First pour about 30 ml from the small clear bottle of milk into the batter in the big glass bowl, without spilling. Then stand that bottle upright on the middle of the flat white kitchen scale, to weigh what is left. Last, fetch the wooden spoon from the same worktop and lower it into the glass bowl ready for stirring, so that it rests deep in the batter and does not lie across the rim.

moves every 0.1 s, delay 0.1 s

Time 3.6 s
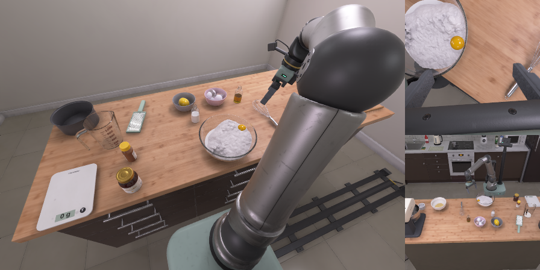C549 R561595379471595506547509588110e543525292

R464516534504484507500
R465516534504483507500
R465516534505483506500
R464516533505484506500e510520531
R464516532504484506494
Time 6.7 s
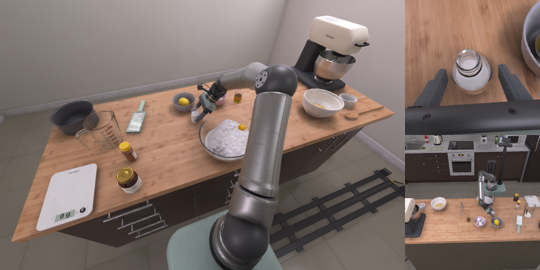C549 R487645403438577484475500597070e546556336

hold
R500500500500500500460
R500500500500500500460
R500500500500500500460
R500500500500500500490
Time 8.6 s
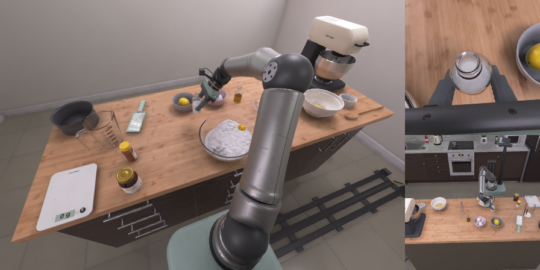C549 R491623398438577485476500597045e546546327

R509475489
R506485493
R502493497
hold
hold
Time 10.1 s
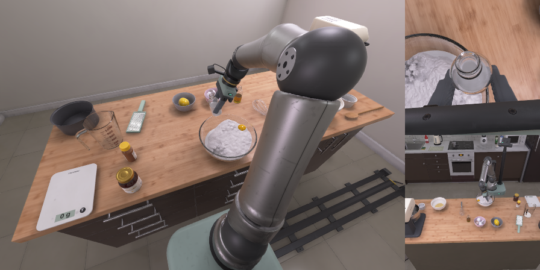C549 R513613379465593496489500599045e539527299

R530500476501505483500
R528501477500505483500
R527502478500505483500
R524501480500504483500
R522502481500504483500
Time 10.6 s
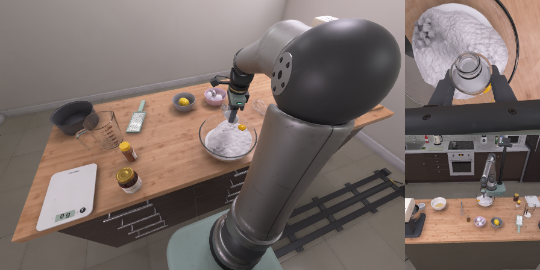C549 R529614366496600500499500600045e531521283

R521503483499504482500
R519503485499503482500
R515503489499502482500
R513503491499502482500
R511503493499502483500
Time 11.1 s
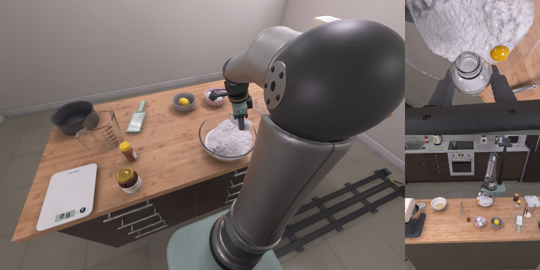C549 R539615358529596499505500600045e527520277

R509503494499501483500
R507503497499501482500
R504504499498500481500
R503504500498500481500
R503504500499500481500
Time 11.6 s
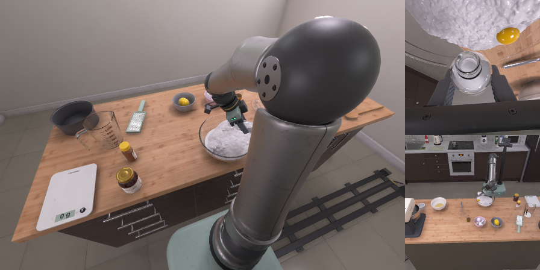C549 R544617356560580496507500600045e527521283

R502502500499500484500
R500501500499500488500
R500500499499500493500
R500500500499500497500
R500499500500500499500
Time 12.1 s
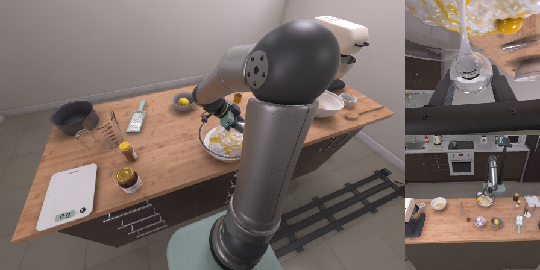C549 R544618356576564495507500600045e526524293

R500499500500500499500
R500500499500500498500
R500500500
R500499500500500498500
hold
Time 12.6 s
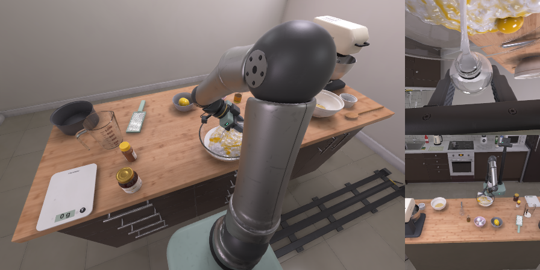C549 R544618356578562495507500600045e526524294

R500499500500500499500
R500499500500500499500
R500499500500500498500
hold
R500499500499500499500
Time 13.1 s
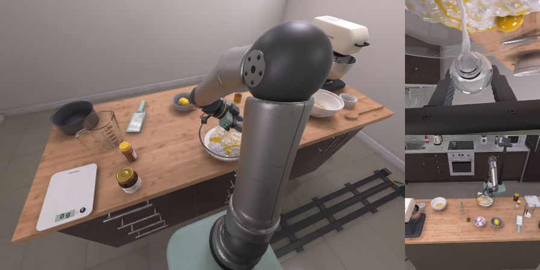C549 R544618356580560495506500600045e526525295

R500499500499500498500
hold
R500499500500500499500
R500499500500500498500
R500499500
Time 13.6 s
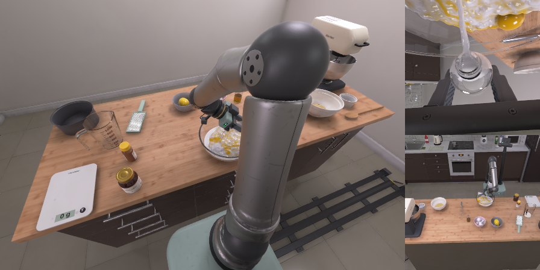C549 R544617356581558495507500600045e525525296

R500499500500500499500
R500499499
R499501500500500504500
R499503500501500509500
R500502500502500514500
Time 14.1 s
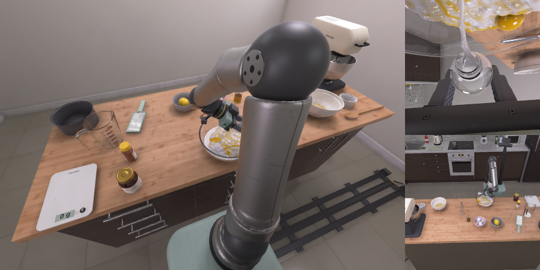C549 R544618356580560495507500600045e525525296

R499500500501500517500
R498497500501500519500
R497496500502500519500
R494496499502500519500
R490496499501499518500
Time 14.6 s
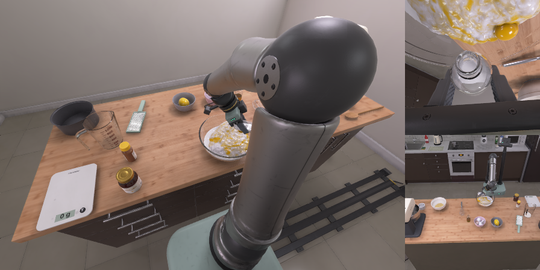C549 R543617356555583497507500600045e526521284

R486496499501499517500
R483496497501499517500
R479496496501498518500
R475497495501498518500
R469497494501498518500
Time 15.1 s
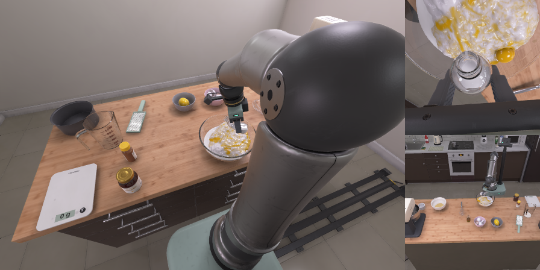C549 R534615355525597499504500600045e525520274

R465497493500497517500
R461498491500497517500
R457498490500497518500
R453498489499496518500
R449499488499495517500
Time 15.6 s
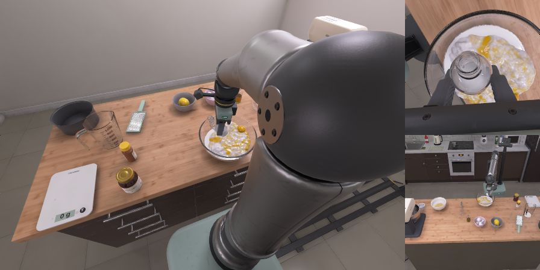C549 R512614350492600500499500600045e523519267

R447499487499495516500
R447499485499495516500
R447500485499495515500
R446500485498496514500
R446500484498495514500
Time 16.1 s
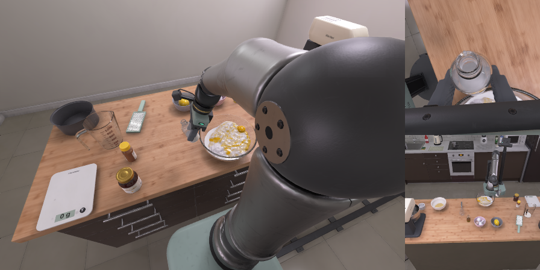C549 R484614342463593496489500599045e522519265

R448501484498495513500
R448501484498495512500
R449501484497495511500
R453501484497496510500
R459501486498496509500
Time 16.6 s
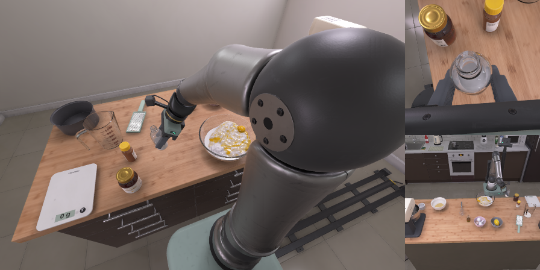C549 R455614334444582489480500598045e521520269

R470500490499497507500
R482500494499498504500
R492500496
hold
R500500500
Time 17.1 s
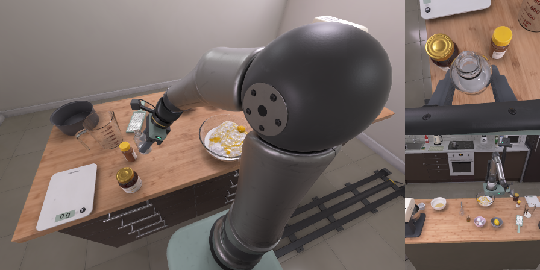C549 R444614330438577485477500597045e521520274

hold
hold
hold
hold
R495499498
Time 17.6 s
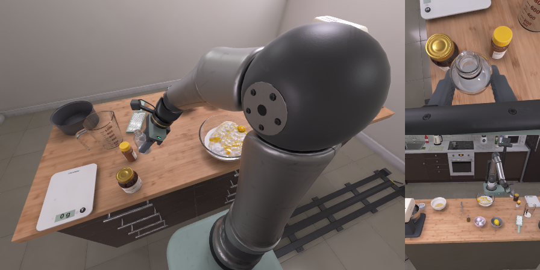C549 R444614330438577485477500597045e521520274

R488499495500499501500
R476499492500497501500
R466499489500495500500e498502518
R459499485500494500500
R455498484500494500500
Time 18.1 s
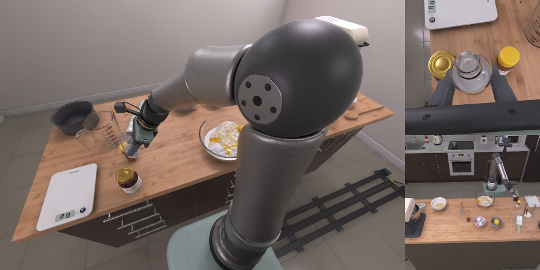C549 R432614326439577482471500596045e520521279

R452498483500493500500
R452499484500494501500
R453498483500494501500
R453498482500494500500
R453500483500494500500
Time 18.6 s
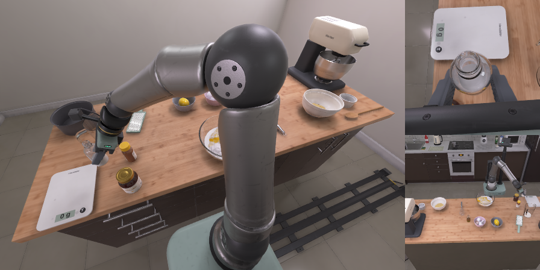C549 R406613316441577474460500591045e512525293

R453503483500494501500
R455510484500494501500
R459519484500495500500
R463528485500497500500
R469533486500498501500
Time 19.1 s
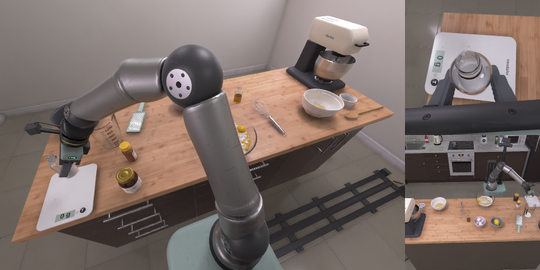C549 R381620307445577468450500587045e495534305

R479535491
R489533496500499500500
R496529498
R499524500
R501517500
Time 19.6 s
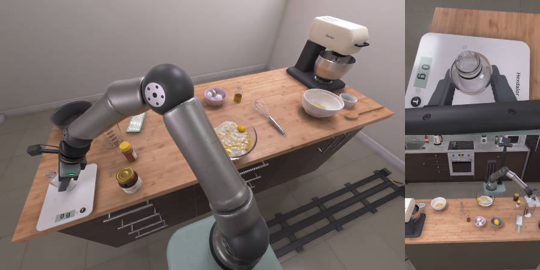C549 R373637303445577466448500585045e482545312

R501510500
R500504500
hold
hold
R501501500500500500531
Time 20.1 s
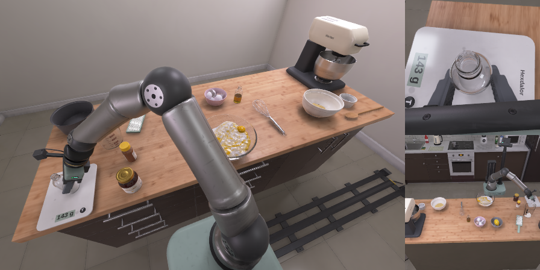C549 R373641303445577466448500585045e481547315

hold
R500500500
hold
R500499500
R503496502
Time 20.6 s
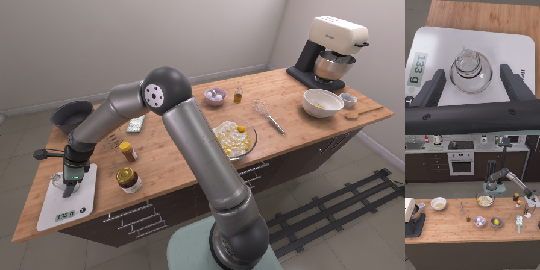C549 R373641303445577466448500585076e481547315

R507490504
R514481508
R520473512
R525468514501501499500
R528465515501501498500
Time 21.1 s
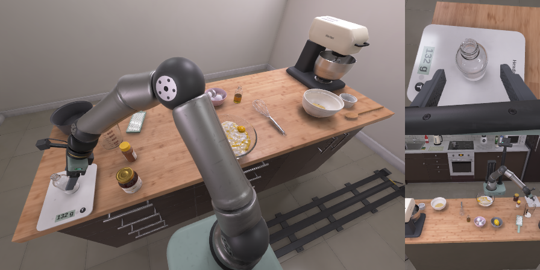C549 R380632307445577467448500586076e488542313

R534468514502503494500
R538472514504506490500
R539474511506507487500
R540477511506508486500
R537480510506507487500
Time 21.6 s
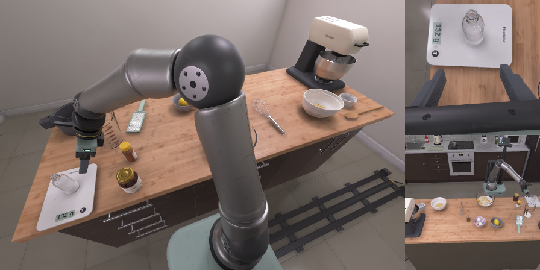C549 R400615315455587478457501590076e502529298

R532482508505506489500
R523487506504505492500
R514493504503503494500
R506497502
hold
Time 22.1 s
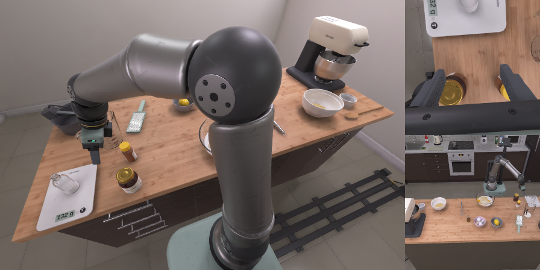C549 R413608318468594488465500594076e508524286

hold
hold
hold
B500496500
B500488500
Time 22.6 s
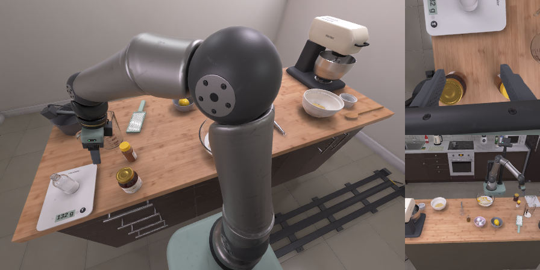C549 R413608319468594488465500594076e508524286

B500480500
B500472500
B500464500
B500457500
B500450500
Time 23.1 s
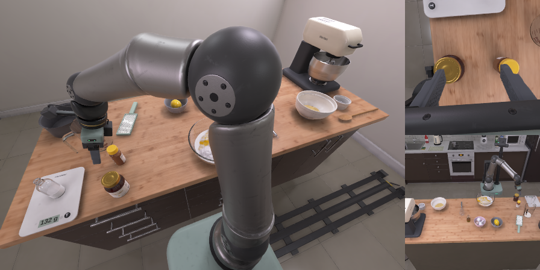C549 R413608319468594488465500594076e505524285

B500445500
B500441500
B500437500
B500433500
B499431500
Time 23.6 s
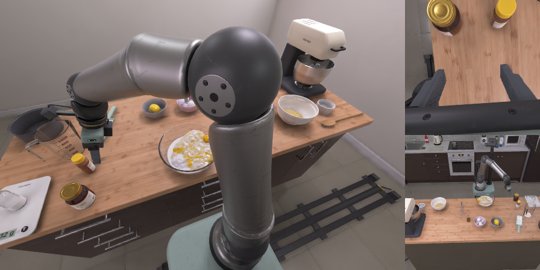C549 R413608319468594488465500594076e504524284

B499430500
B500431500
B500432500
B500433500
B500436500
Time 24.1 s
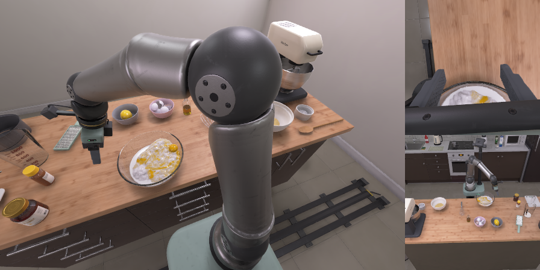C549 R413608319468594488465500594076e504524284

B500440500
B500445500
B500450500
B500456500
B500464500
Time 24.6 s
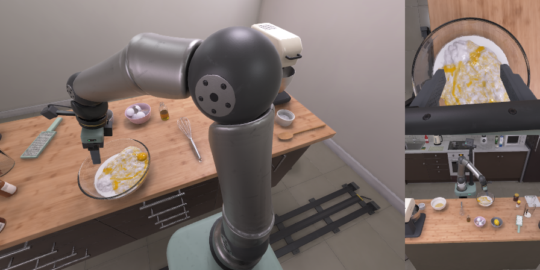C549 R413608319468594488465500594076e505524285

B500471500
B500479500
B500487501
hold
hold
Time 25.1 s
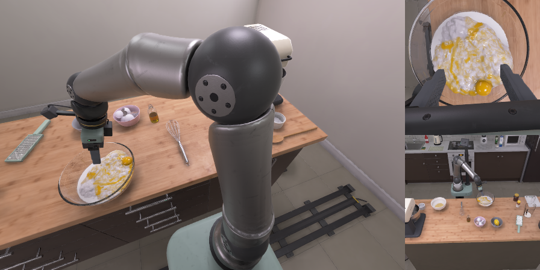C549 R413608319468594488465500594076e507524285

hold
hold
hold
hold
R506500502
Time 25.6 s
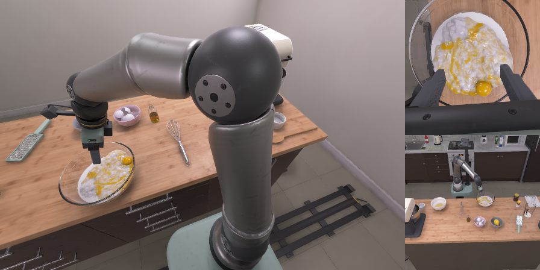C549 R413608319468594488465500594076e508524286

R514500505
R526501509500500499500
R537502512
R545502514501500499500
R549501516501501498500
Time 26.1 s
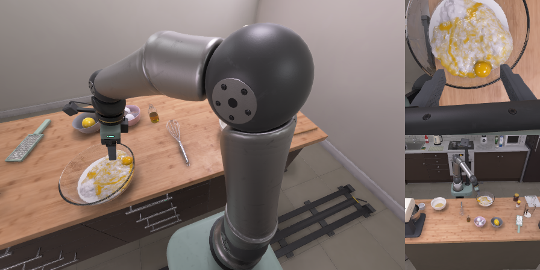C549 R426608323469594489465500594076e512522281

R550502517
R551502517500500498500
R551502517
R550502517501500498500
R551502517501501498500
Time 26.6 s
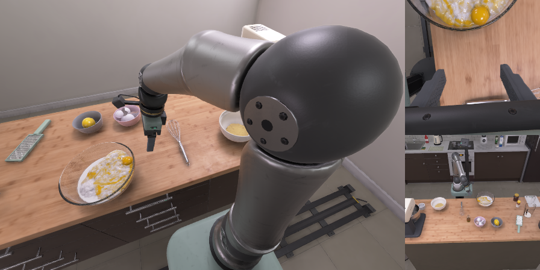C549 R454609332471595490466500594076e520520271

R551502516500501498500
R550502517500500498500
R550502517501500498500
R551502517
R551502517500501498500
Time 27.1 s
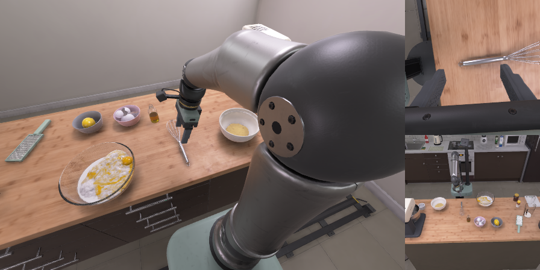C549 R482610342473596491467499594076e523519267

R551502517
R550502517501500498500
R550502517501500498500
R550502517500501498500
R551503517500501498500
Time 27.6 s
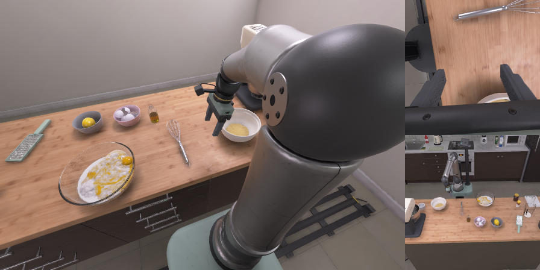C549 R510611351476597492468500595076e525520272

R551503517501500498500
R550503516
R550504515500500499497
R551505515
R551506515500501500497
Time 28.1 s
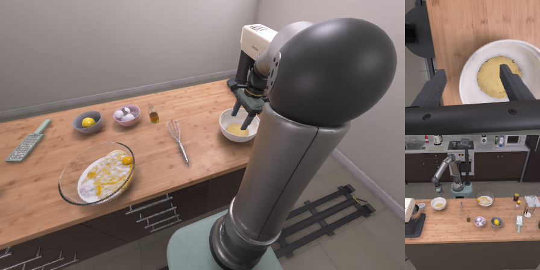C549 R538613360478597492468500595073e529521282

R550506514
R550507514500500500497
R550508514
R551509513500500501496
R550509512500500502500
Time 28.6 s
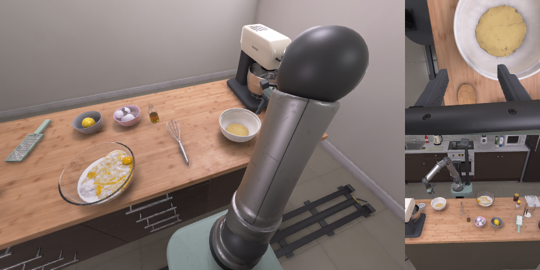C549 R566617368477597492468500595064e538526297

R550510512500500502496
R550511512499500502500
R550511511499500502496
R549511511500500502500
R549512511500500502495
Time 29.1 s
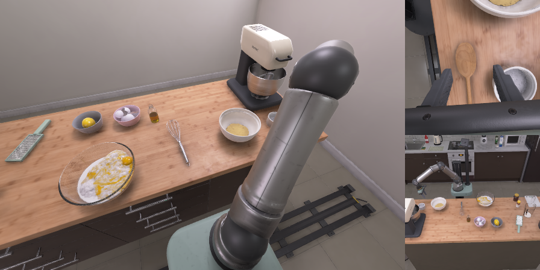C549 R593622374472596490468500595056e553537312

R549512511499500503500
R549513510499500503496
R548516510499500502500
R545521510500500502500
R532530507
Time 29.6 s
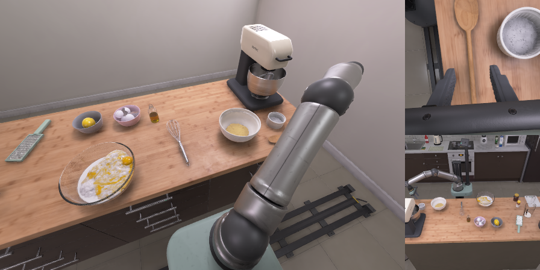C549 R620630380467594488468500595047e573558324

R519534503500501501500
R508527503
R503519501
R499508500
R499502500
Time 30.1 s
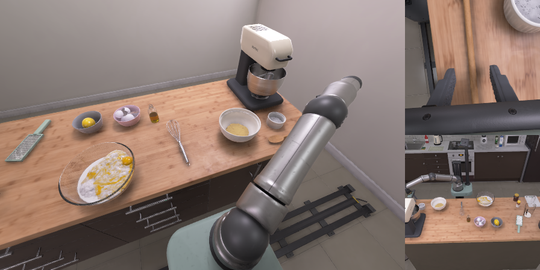C549 R628644382466593489469500595047e583573328

R500500501
hold
R500500500500500500497
R500502500501500498500
R501505500501500496497
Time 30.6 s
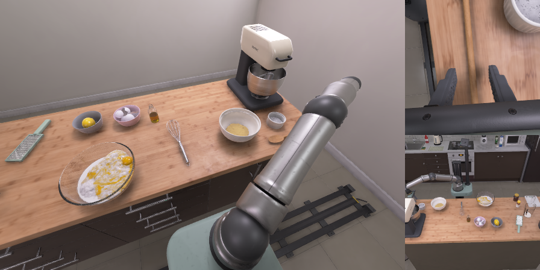C549 R628644382466593489469500595044e583573328

R502508500502500493500
R504511501503500491497
R503513500503500490500
R503513501503500490500
R502509501503500492500
